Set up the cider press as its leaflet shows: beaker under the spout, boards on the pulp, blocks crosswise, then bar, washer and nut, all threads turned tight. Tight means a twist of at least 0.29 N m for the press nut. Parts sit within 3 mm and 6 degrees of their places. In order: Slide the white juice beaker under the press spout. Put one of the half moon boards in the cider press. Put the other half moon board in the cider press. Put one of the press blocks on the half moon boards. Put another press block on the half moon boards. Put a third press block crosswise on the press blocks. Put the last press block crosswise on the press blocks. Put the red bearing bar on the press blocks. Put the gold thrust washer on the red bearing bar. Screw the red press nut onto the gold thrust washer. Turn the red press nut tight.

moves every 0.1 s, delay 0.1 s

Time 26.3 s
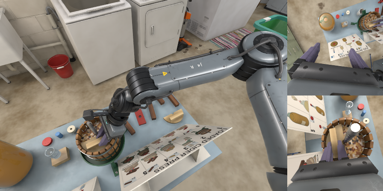C553 R461625292450582472452500588028e569550319 L371538241501598522600499501094e438490190 E471553

hold
hold
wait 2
R507488504
R515475508
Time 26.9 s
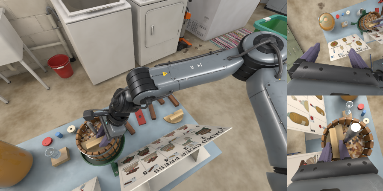C553 R461624292450582472452500588027e571549319 L371538241501598522600499501094e438490190 E471553

R518467511500504500500
R516462510500509500500
R511457508500516500500e520479490
R505454508500524499503e514475489
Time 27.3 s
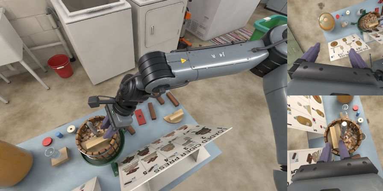C553 R468608296447582478461500592027e582542316 L371538241501598522600499501094e438490190 E471553

R504458507500528499500e508476489
R506466508500529500500e505478489
R509480510500529500500e503482491
R513493512500529500504e501486492
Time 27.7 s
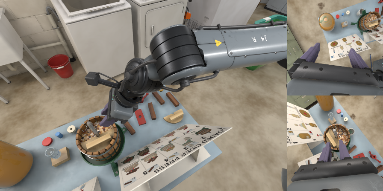C553 R471591300442582502503500600030e584533311 L371538241501598522600499501094e438490190 E471553

R516504513500530500500
R519512514500530500500
R521518515500529500500
R523522516500529499503
